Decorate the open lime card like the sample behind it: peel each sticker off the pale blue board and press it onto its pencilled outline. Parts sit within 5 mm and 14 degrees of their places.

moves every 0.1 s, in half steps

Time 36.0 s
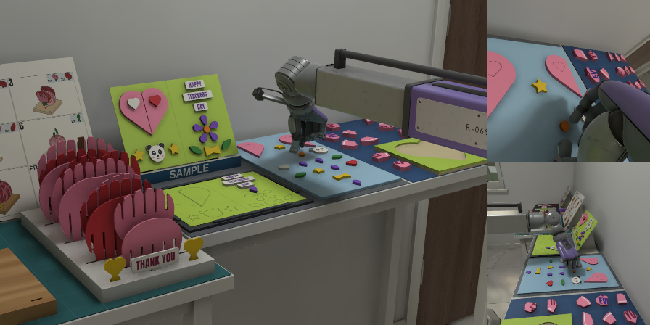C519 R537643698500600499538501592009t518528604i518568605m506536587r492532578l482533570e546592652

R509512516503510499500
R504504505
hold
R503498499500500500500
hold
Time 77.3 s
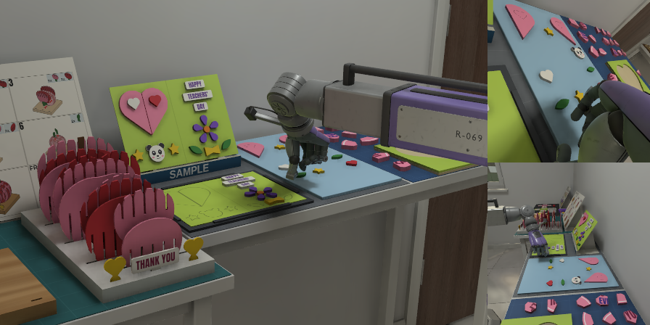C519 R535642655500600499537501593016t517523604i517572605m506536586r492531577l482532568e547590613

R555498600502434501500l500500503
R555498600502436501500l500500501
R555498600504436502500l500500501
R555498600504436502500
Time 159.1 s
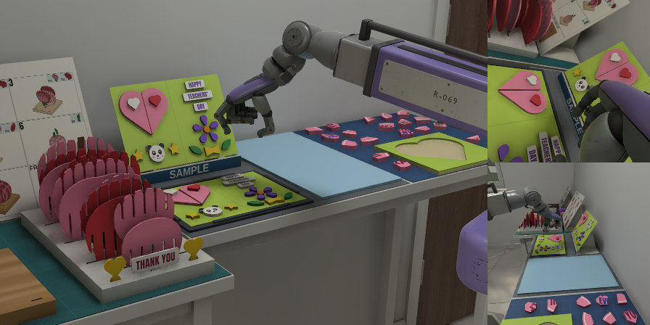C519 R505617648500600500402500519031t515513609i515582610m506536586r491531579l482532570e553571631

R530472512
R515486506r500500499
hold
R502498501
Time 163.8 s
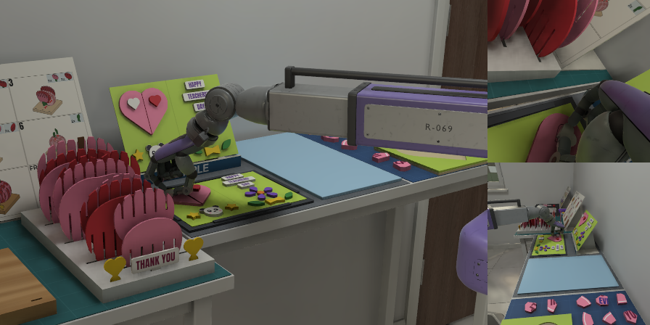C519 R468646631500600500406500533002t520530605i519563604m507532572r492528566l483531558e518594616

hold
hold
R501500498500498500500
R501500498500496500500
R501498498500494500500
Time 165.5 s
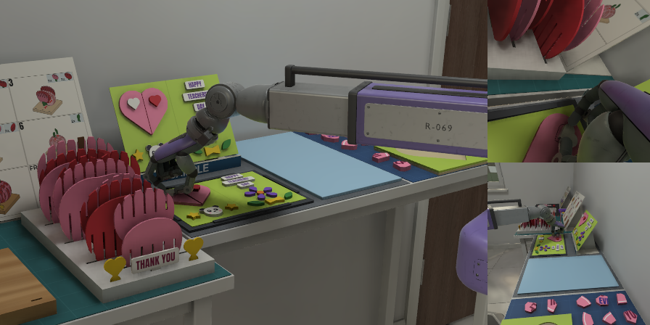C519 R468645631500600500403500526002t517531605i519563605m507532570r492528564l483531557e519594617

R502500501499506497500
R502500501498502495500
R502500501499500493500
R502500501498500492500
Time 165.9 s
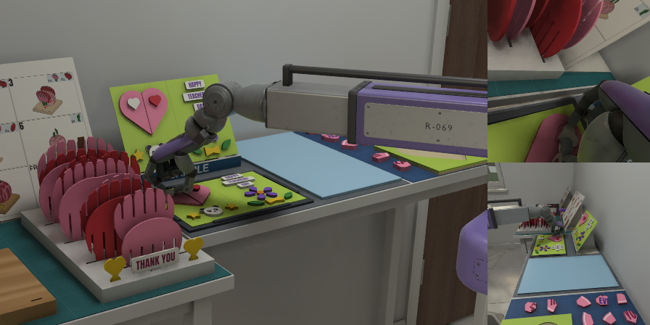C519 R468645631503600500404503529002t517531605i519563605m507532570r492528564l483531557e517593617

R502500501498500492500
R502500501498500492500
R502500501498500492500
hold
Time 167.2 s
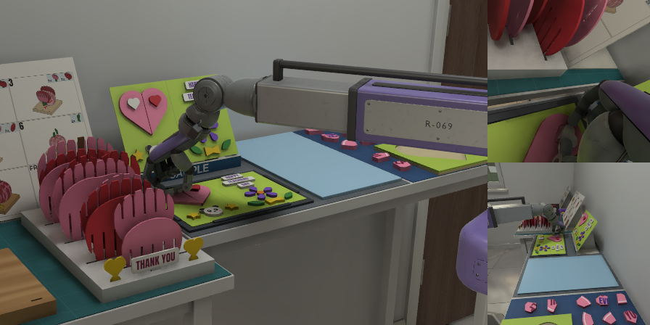C519 R468645631511599497404512527002t517530606i519563604m507532570r492528564l483531557e513591619

R503496499498490499500
R503498499498488499500
R502498501500488500500
R502498501500490500500
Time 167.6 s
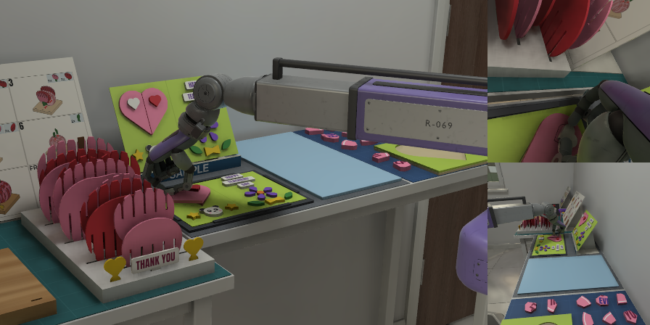C519 R468645631512599498403512519002t518530605i519563605m507532570r492528564l483531557e513591620

R502498501500494500500
hold
hold
R502498501500504500500
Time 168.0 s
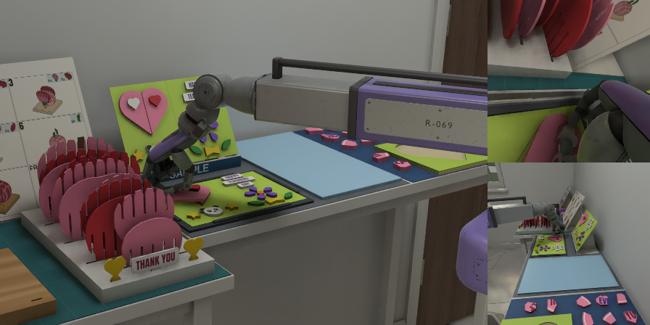C519 R468645631512599498402512517002t517531605i519563605m507532570r492528564l483531557e513591621

R502498501500510500500
R503498499500514500500
R504498500500514500500
R504498502500514500500
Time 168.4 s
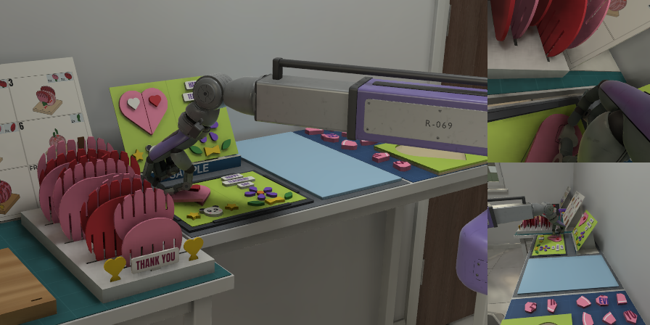C519 R468645631512599497404512524002t517531605i519563605m507532570r492528564l483531557e513591619

R504498502502512501500
R503498499503508504500
R504498500502502508500
R504500500503500511500
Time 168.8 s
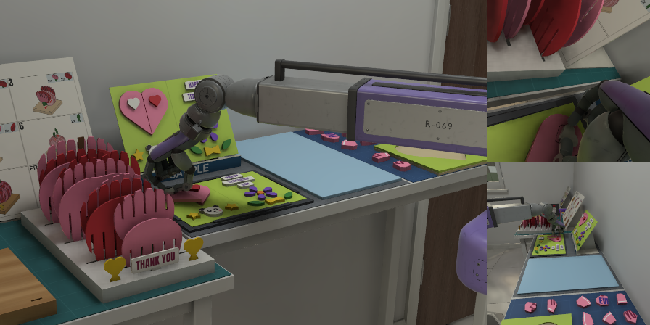C519 R468645631509600498405509530002t517531605i519563605m507532570r492528564l483531557e514591617

R506500501502500513500
R505500498502500513500t501506495i500492496
R504500500503500511500
R504498500i501492496
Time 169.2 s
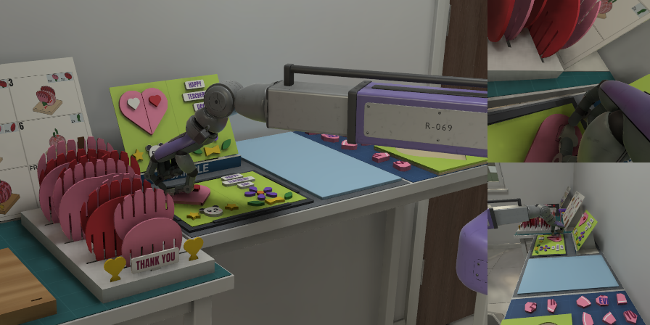C519 R468645631501600500405501530002t517531605i518563605m507532570r492528564l483531557e518593616

hold
Rt501507496i502490496
Ri502490495
hold
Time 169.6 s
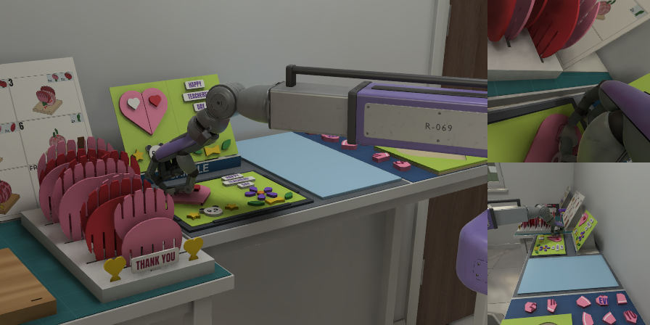C519 R468645631500600500405500530002t518531604i518564606m507532570r492528564l483531557e519593616

R502498501501498503500
R502498501502496505500
R503498499502496505500
R503500499500496504500
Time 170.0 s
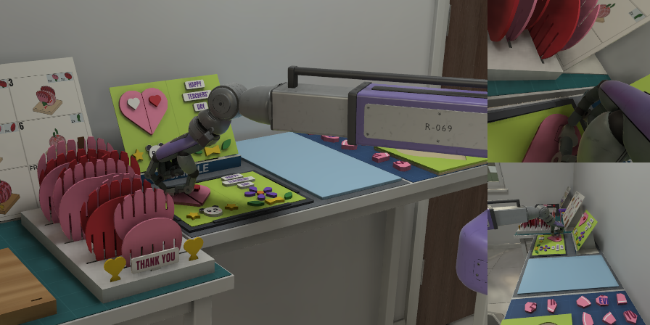C519 R468645631498600501404498528002t518531604i519564605m507532570r492528564l483531557e520594616

R502500501501496503500t500505497i501491495
R502500501t500503498i501493496
R502502501t500502498i501495497m500501501l501500502
R502504501499500497500m500501502r499501500
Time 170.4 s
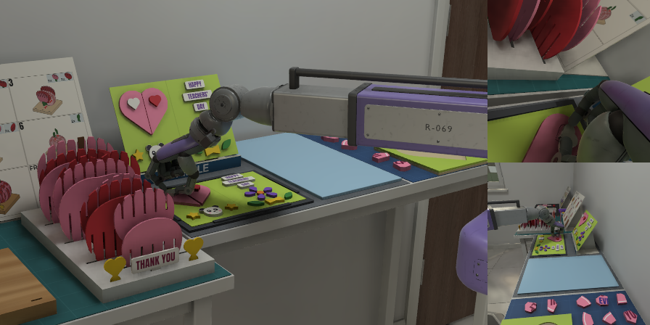C519 R468645631497600501404496527002t518531604i518563605m507532570r492528564l483531557e521595616

R502504501498500495500i501494497l501500503
R502504501498500495500t499503498i501493497l500500502
Rt499504498m500500499r500500498l500500501
R503504499499500497500t499505497i501492496
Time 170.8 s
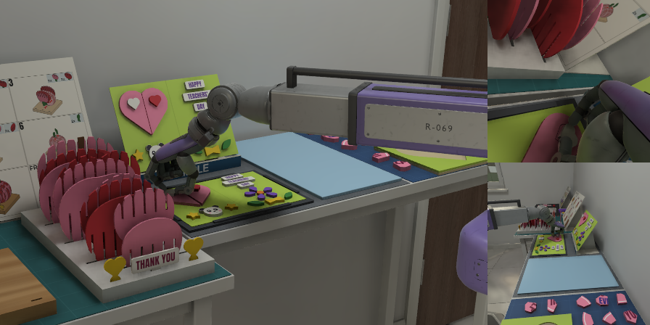C519 R468645631499600501404499527003t518531604i519563604m507533572r492529566l483531558e519594617

Rt499506497i501491496l501500499
Rt499507497i501490496m500500499
Rr500500498
Rt500505498i502492497
R502506501t500502499i500497499r499500500l500500501
Rt500499500i500501500r500500501
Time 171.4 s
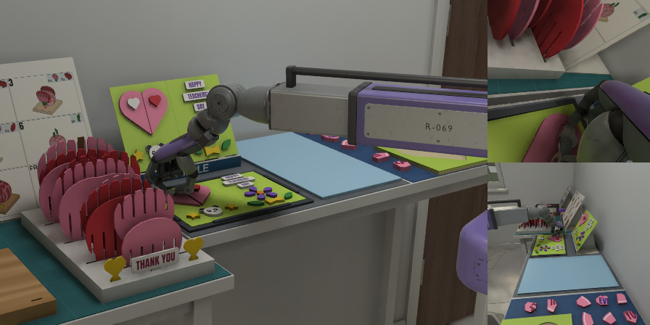C519 R468645631500600500404500527002t518531604i518563604m507533571r492529564l483531557e519594617

R502502501
R502496501t500498500i500502501
R503486499m500500501
R504478500t500496500i499504501
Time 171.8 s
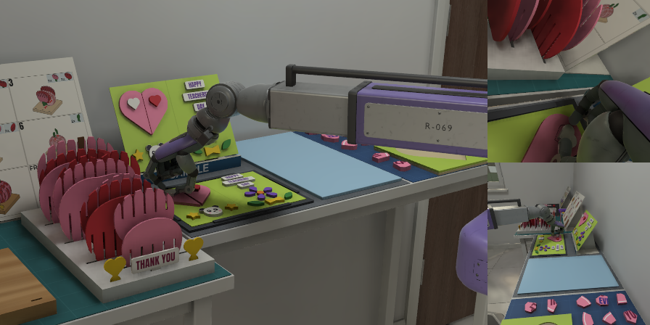C519 R468644631500600500404500527005t518529604i518565605m507533571r492529565l483531557e519593617

R512474504t500494501i499507500m500501507r500500503l500500505
R524472511t499491502i499510500m500502511r500499505
R540468519t498491502i499511500m500502511r499502509l500501509
R555464525t497490503i498511504m499502509r499502507l500501507
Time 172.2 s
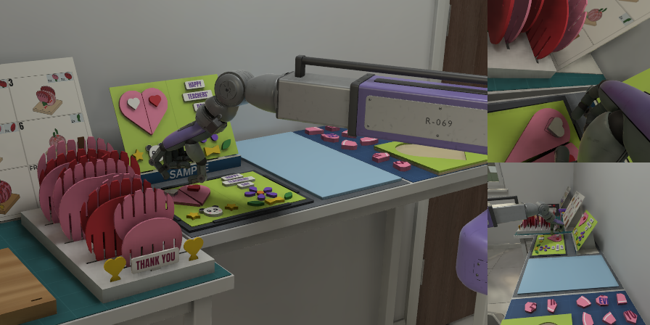C519 R473639633500600500404500527021t517519606i517576605m507535582r492529572l482531564e523589618

R570454531i498507505m499502506
R580448534t499495502r500501503l500501504
R580442536m500501502r500501503
R580444536
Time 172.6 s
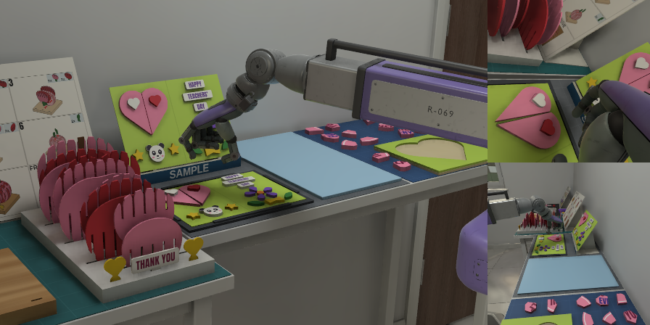C519 R489628640500600500404500527031t515513609i515582610m506536586r492531577l482532569e536581623

R579442535l500501502
R577444534
R575446533
R566452529
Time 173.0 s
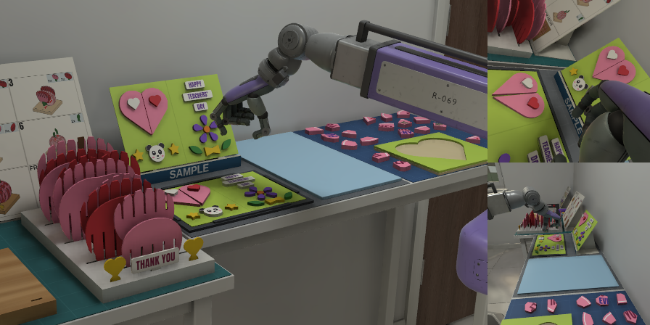C519 R503618647500600500404500527031t515513609i515582610m506536587r492531578l482532570e550572627

R549464522
R533478515
R517488507
hold
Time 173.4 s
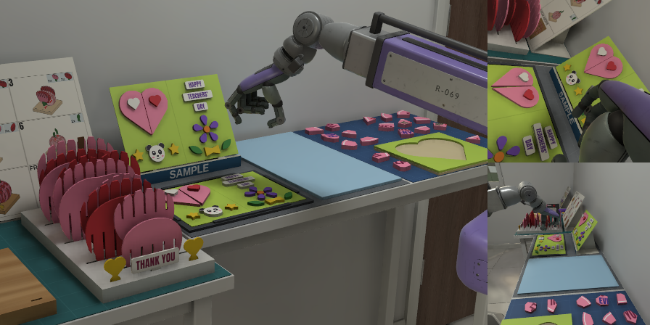C519 R509614649500600500404500527031t515513609i515582610m506536587r492531578l482532570e556568630

hold
hold
R502500501
hold
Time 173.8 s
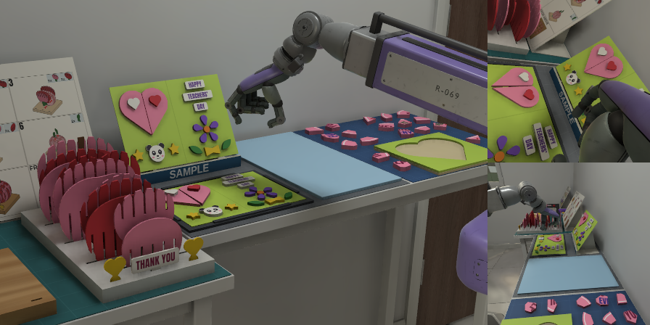C519 R509614649500600500404500527031t515513609i515582610m506536587r492531578l482532570e556568630

R502500501
hold
hold
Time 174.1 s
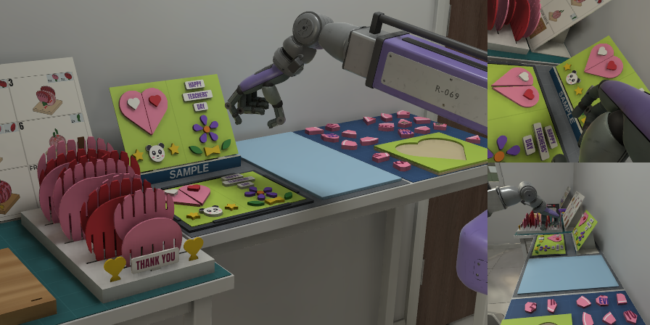C519 R509614649500600500404500527031t515513609i515582610m506536587r492531578l482532570e556568630

R502500501
hold
hold
hold
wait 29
done
